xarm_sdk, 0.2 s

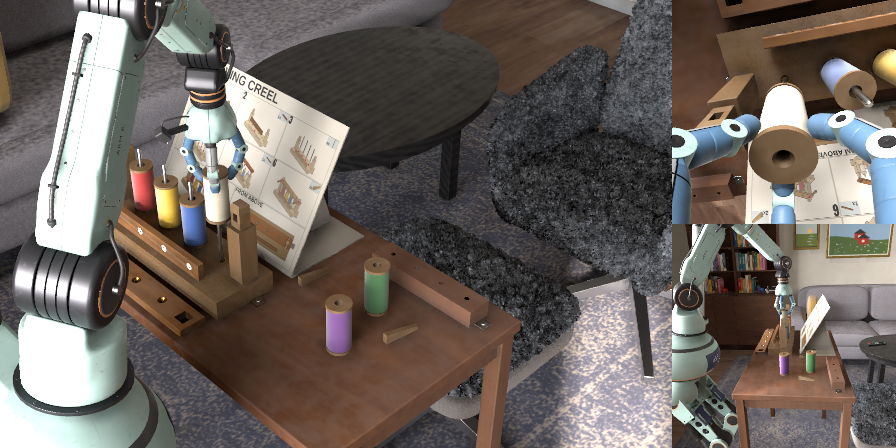R 379 235 223, 0 -1 -100, 63 78 -1, 39, tips 0 -28 146, 24 14 146, -23 13 146. Base. Camera -518 -1058 1229, 55 60 -58, 74 -68 0
arm.set_servo_cartesian([379.0, 235.1, 222.7, -179.6, 0.5, 141.1])
arm.set_gripper_position(232)
arm.move_thumb(0.0, -27.8, 146.1)
arm.move_index(24.4, 13.6, 146.1)
arm.move_middle(-23.2, 12.8, 145.6)
base.move(0.0, 0.0, 0.0)

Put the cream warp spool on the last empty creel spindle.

arm.set_servo_cartesian([379.8, 234.4, 189.7, -179.6, 0.6, 141.1])
arm.set_gripper_position(143)
arm.move_thumb(0.0, -13.6, 140.6)
arm.move_index(6.3, 1.9, 138.1)
arm.move_middle(-7.9, 3.2, 138.6)
base.move(-0.1, -0.1, 0.0)
